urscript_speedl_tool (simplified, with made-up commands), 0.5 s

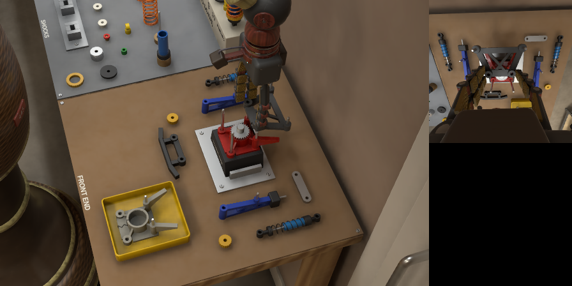R 102 1041 825, -1 100 0, 32 0 -95, 69. Camera 1191, 2 82 58, 100 -2 0

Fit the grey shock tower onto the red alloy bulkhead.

speedl(in_tool([0.001, 0.003, 0.006, 0.00, 0.00, 0.02]), a=5)
rq_move(137)
